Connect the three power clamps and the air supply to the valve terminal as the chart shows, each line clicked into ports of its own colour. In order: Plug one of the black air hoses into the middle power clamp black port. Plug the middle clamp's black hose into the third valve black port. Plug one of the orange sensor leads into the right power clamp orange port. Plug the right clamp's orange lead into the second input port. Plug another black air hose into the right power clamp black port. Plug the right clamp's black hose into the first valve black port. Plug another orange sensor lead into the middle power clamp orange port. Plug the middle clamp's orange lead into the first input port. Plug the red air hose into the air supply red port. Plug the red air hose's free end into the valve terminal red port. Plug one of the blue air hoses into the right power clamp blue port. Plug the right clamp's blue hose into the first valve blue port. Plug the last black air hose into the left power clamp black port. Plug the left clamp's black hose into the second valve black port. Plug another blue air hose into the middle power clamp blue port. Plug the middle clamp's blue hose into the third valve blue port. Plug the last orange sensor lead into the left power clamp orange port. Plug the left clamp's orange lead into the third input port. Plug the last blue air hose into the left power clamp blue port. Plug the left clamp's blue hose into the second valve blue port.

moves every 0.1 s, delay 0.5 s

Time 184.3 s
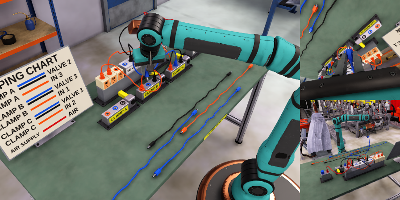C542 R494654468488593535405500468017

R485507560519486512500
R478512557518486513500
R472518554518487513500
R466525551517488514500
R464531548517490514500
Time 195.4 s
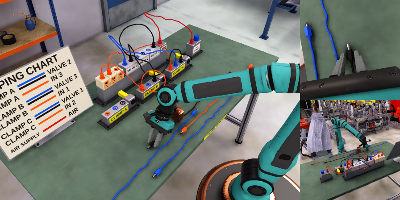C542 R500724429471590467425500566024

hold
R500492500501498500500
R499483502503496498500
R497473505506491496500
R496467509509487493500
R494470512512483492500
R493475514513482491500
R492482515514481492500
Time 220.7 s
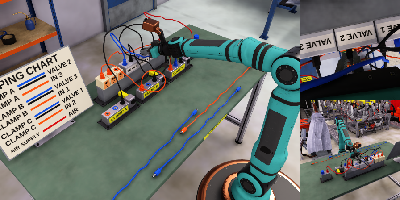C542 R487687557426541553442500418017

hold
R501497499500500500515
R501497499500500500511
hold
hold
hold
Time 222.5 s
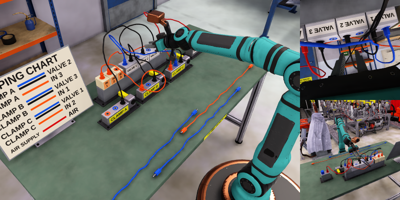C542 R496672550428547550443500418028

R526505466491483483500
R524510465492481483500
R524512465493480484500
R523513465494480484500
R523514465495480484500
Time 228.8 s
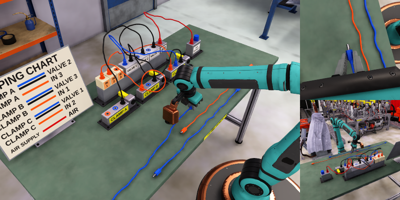C542 R546714478523595520565500424017

R485489506494521514500
R485489507496520514500
R485490507496520514500
R485490507497520514500
R486489506498520515500
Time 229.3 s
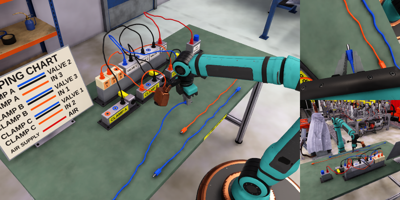C542 R540710481510599505541500409017

R485489506499520515500
R485489506500521515500
R485489507501521515500
R486489507501521515500
R486489507502520515500
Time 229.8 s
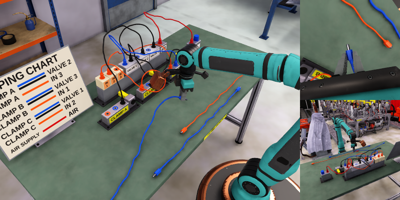C542 R534706484492600499513500401017

R485490506503520515500
R485490506504520515500
R485489506505521514500
R485489506506521514500
R485489507507521514500
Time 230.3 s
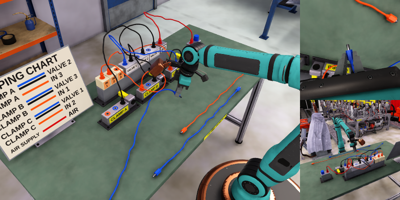C542 R528702487472596504484500401017

R486489507508520514500
R486489506508520513500
R485489507509520513500
R485490507509520512500
R484491509511519513500
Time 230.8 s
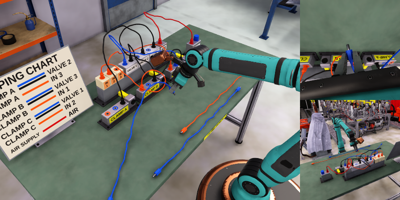C542 R521698489457588521456500410017

R483492511513517513500
R481495515515513514500
R480499518516510515500
R480502521515506514500
R479504523513503512500
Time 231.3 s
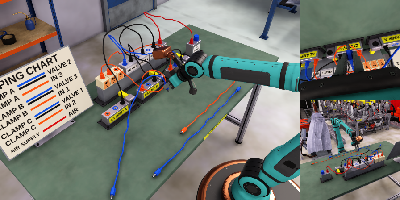C542 R515695493452576544433500426017

R478506524512501510500
R476507528510500509500
R472509533508500507500
R473509532506500505500
R478507527
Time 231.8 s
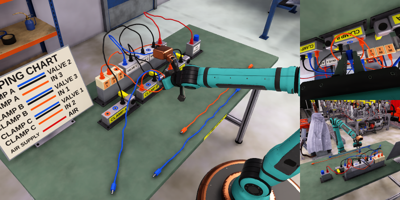C542 R507695500447556564423500436017

R486504517502500502500
hold
R498499503
hold
hold
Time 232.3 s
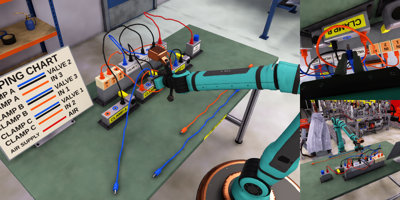C542 R496699512443544569423500436017

hold
hold
hold
hold
hold
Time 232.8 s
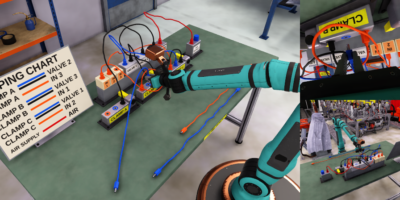C542 R495699515442542570423500436017

hold
hold
hold
hold
R501506499
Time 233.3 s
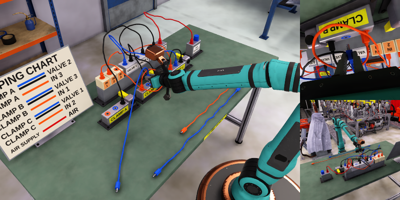C542 R495699515442543570423500436017

R501513499
R501515500
R501512500
R501508500
R502507499
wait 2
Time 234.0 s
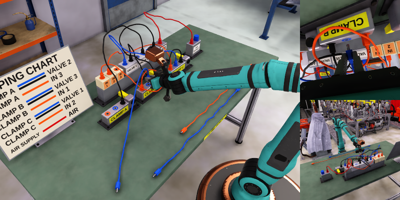C542 R495702515442542570423500436017

hold
hold
R501505499
R501510499
R501513499
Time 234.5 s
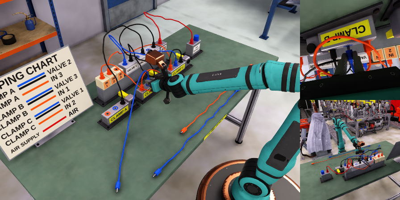C542 R495705515442542570423500436017

R501513499
R501511500
hold
hold
hold
R501502499
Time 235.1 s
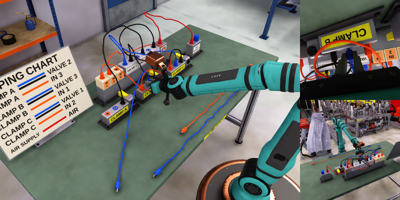C542 R495707515442541570423500436017

R501498499
hold
R501497499
hold
hold
hold
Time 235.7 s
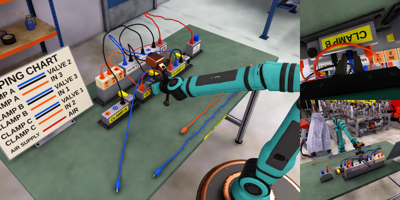C542 R495708515442542570423500436017

R501497499500500501514
R501497499501500501511
hold
R501499500500500500500
R501499499
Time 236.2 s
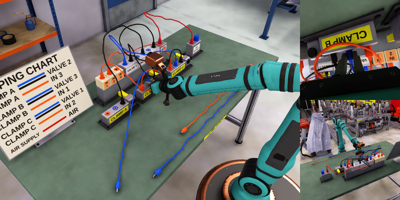C542 R495708515442543569423500436017

R505494495
R509487490499500499500
R515476482498500498500
R520468476497500497500
R522464471495500496500
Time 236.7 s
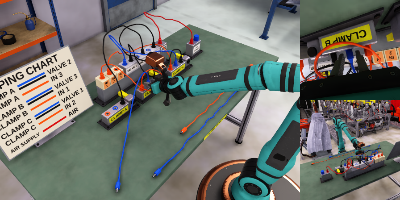C542 R495707515442542570423500436031

R521465469493501495500
R518468467491501493500
R514473463489502491500
R508478454486504489500
R501485444483506487500
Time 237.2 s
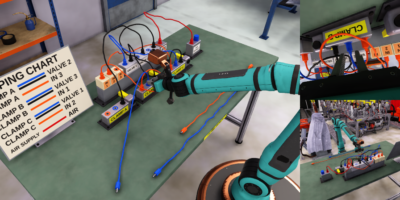C542 R500699508443546569423500436028

R491494436481508486500
R484502432480510486500
R479508431480511487500
R477510431479512488500
R477511431479512488500
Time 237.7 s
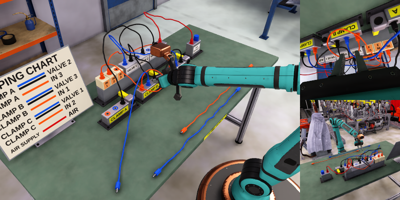C542 R505688492453562562420500440028

R476512430479512489500
R476512431479512489500
R476512431478512490500
R476512431478512491500
R476512431477512492527
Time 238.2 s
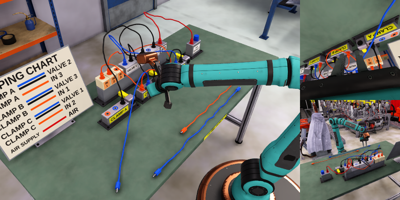C542 R498690465474584547412499452028

R475512431477512493500
R476512432477513493500
R476512432477513494500
R476512432477513495500
R476513432476512496500
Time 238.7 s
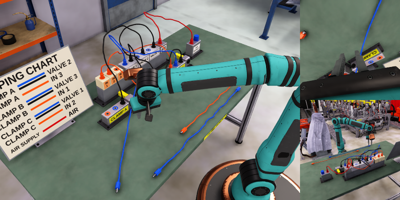C542 R488696437492597523406500467029

R476513432476512497500
R476515432476512497500
R477517435477512498500
R479522441479511499500
R483524452483510499500
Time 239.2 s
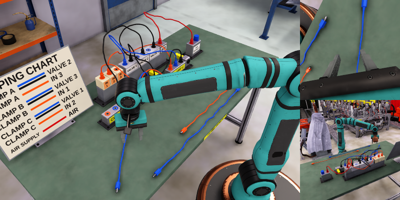C542 R478701410501600492401500483055

R488522466488508500500
R492517479492505500500
hold
R499504497
hold
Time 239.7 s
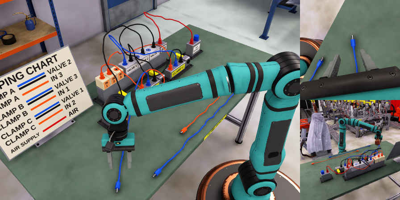C542 R469708384501593463400500498055

hold
hold
hold
hold
hold
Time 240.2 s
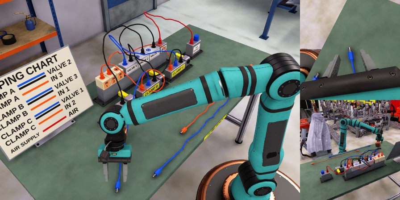C542 R467713379499590456400500502055

R502499500
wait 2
R502502502500501500469
R503507504
R503513505500502500500
R503517505
R502518503
R502517502
R501515500
R501512500
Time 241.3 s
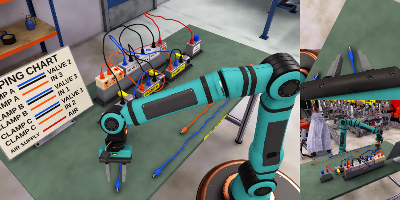C542 R468714379499590456400500503024

R501509500
R501506500
hold
hold
hold
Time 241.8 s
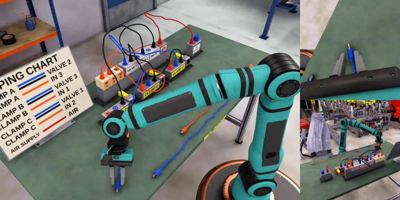C542 R468721380499590456400500504024

R501499500500501500476
hold
hold
hold
hold
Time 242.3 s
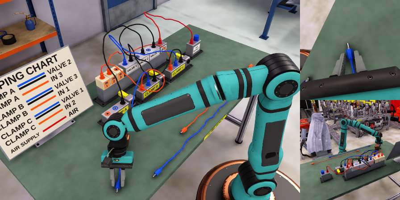C542 R468724380499590456400500504024

hold
R502492503501499501500
R503483508502498501500
R506468518505496500500
R509457529508495500500
R512450541511493500500
R514449549514491500500
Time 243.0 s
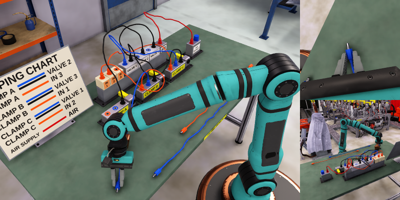C542 R468724381498590456400501505017

R515450555515490501500
R515452558516489501500
R516453560517489501500
R516454560517489502500
R516454560517490502500
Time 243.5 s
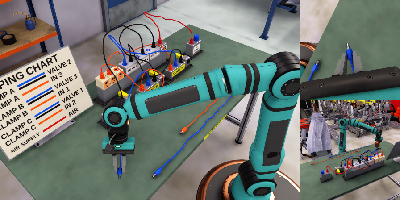C542 R471708392501594466400500497017

R517454560517489503500
R517454560517489503500
R517454560517489504500
R517453561516489505500
R516454560516490505500
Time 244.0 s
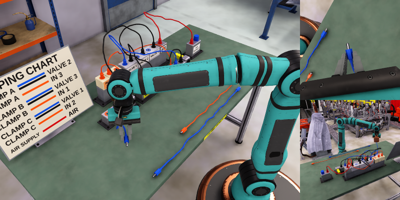C542 R476690416502599488402500482017

R517453561516490506500
R517455561517489506500
R517457562516489507500
R517460564516489507500
R518467567516489508500
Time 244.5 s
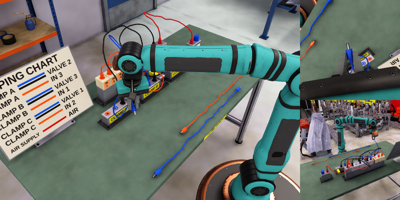C542 R483672440496600509405500467017

R519475570516489508500
R520483572516489509500
R519490573515489509500
R519495573515489510500
R519497573514490510500
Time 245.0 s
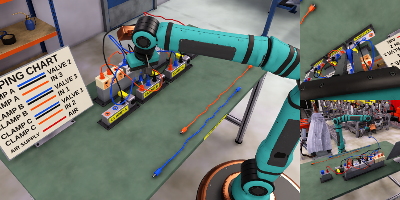C542 R489656465485595528412500453017

R520499572514490510500
R520498572513490511500
R520499572513490511500
R519499572513490511500
R519500572513490511500
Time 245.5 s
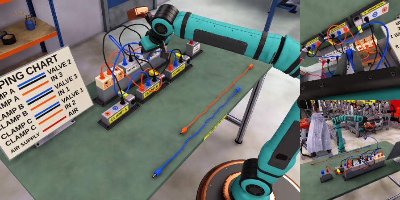C542 R496651494468585542420500440017

R519502571512490512500
R518507570512490513500
R515513569511490513500
R508522564511491513500
R501531559511493513500
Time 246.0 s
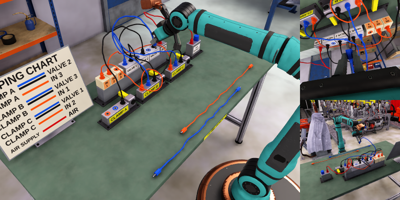C542 R503651523450571549430500429017

R490540551510496512500
R480546544508498510500
R473547535506499507500
R471542528
R476533519502500502500
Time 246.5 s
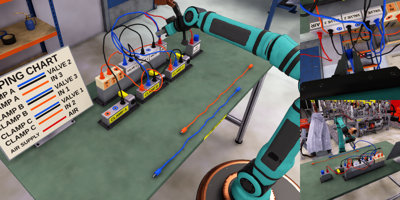C542 R507658549432553550441499420017

R482522513501500501500
R490512506501500501500
hold
hold
hold
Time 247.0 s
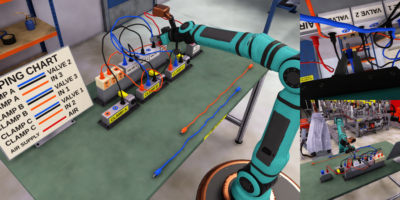C542 R497675564426542552442500418017

hold
hold
hold
R499498499
hold
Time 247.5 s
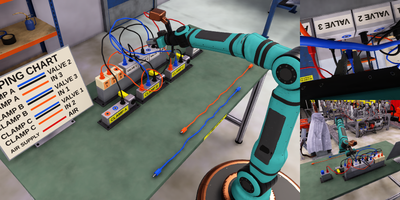C542 R495679566426541552442500418017

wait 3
R501506498
R501512498
R501515498
R501512499
R501509499
R501506499
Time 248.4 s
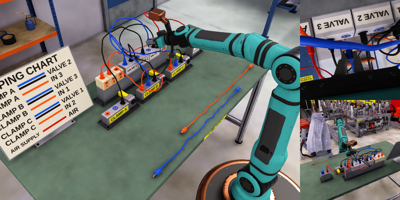C542 R494679566426541552442500418017

R500504499
hold
hold
hold
R500500500
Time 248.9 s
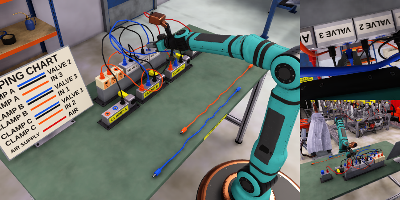C542 R495683565425541553442500418017

R500497500
R499496500
R498497501
R498498500
R499501500
R500503499
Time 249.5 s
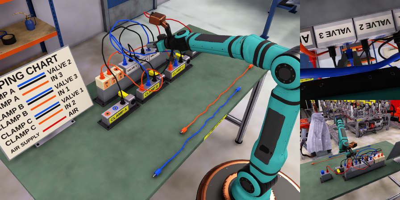C542 R495683565425541553442500418017

R501504499
hold
hold
hold
hold
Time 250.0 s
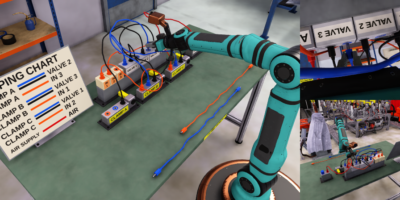C542 R494684566426541552442500418017

R500505499
R500510499
R500513499
R500513499
R500511499
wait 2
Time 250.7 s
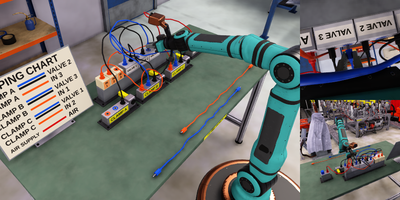C542 R494685566426541553442500418017

hold
hold
R500502499
R500498499
R500497499
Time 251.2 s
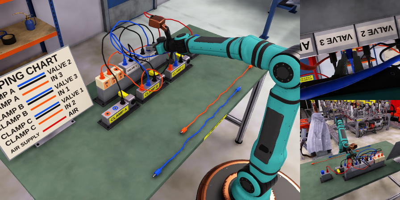C542 R494687566425540553442500418017

hold
hold
R500497499
hold
hold
R500497499500500500515
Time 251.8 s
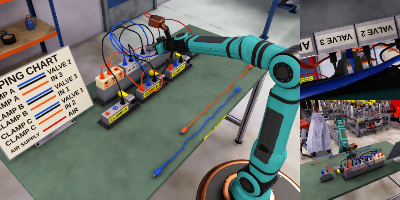C542 R494687566426541552442500418017

R500497499500500500511
hold
hold
R503496498
R506490495
R514478490
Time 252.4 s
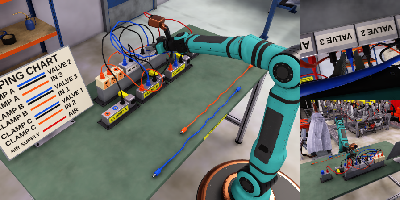C542 R494687566426542552442500418028

R522465483499500498500
R529454478497500496500
R533448475495500493500
R535448472492501490500
R536452469490503486500
R534460464488507484500
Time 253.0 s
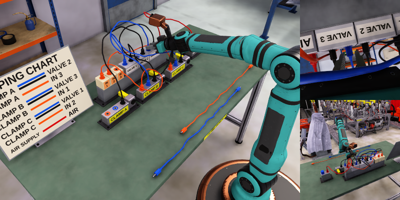C542 R496683564426542552442500418028

R529474461487511483500
R523488458487515484500
R517500456487517485500
R513506454487519487500
R511509453488520489500
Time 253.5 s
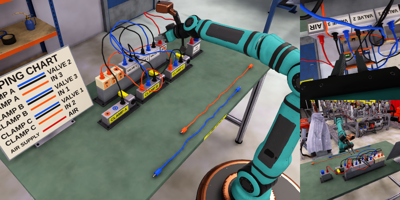C542 R509664554432555548442499419028

R511511453488520490500
R510512453487520490500
R510512454486520491500
R509512453485520492500
R510512453485520493500
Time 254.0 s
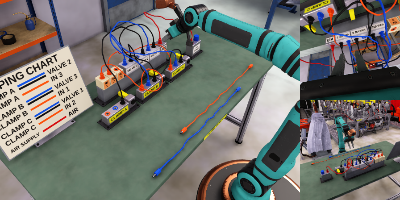C542 R517661537456576548426499433028

R510512452485519494500
R509513453484519494500
R509515453484519495500
R509518455483519496500
R509520455483519497500
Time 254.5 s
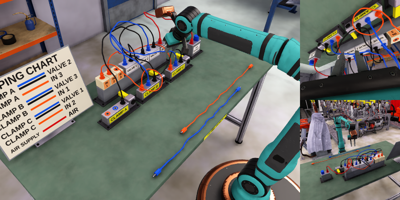C542 R521666518479588543410500457028

R509522456483520498500
R508524457483520499500
R507525458483520500500
R508526459483519501500
R508527459483519502527
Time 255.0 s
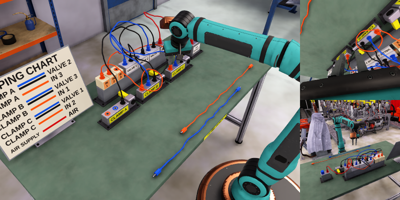C542 R525672500495596527402500483028

R508527459483519503500
R508526458483519504500
R508526458483519504500
R509526459484519505500
R509526459485520506500
